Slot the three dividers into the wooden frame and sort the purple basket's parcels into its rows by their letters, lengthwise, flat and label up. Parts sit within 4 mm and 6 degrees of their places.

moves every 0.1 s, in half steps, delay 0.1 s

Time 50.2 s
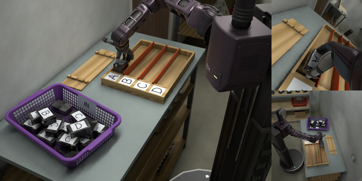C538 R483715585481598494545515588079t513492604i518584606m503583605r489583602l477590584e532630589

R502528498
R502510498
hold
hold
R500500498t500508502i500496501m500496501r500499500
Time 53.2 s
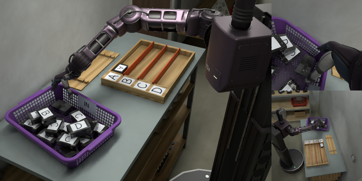C538 R422709513489598484416499555081t513484600i517591603m503595603r489595600l477593582e498636543

R499538494
hold
hold
hold
hold
R502498498
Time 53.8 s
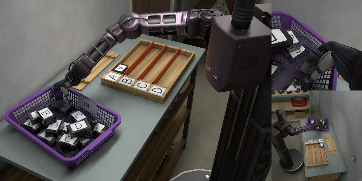C538 R421715511488598484415498552081t513484600i517591603m503595603r489595600l477593582e497641539

hold
R502508498500498500500
R502526498
R502540498500498502500
R504544498
R502534498
R504518500500500500500
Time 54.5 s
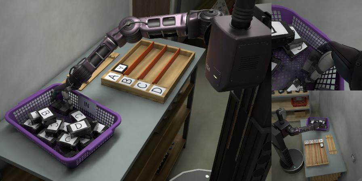C538 R421723511488598484414498551081t513484600i517591603m503595603r489595600l477593582e498647536

hold
hold
R502498498
Rt500504502i500493502m500494502r500494502l500493505
Rt500505503
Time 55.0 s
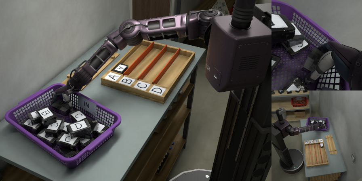C538 R421724511488598484414498551081t513484600i517591603m503595603r489595600l477592583e498648536

Rm500494502
Rt500503502i500502500m500496501r500496501l500496502
Rt500501500i500504499m500494500r500494500l500496502
Rr500494500l500496502
Rm500495500r500495500l500495502
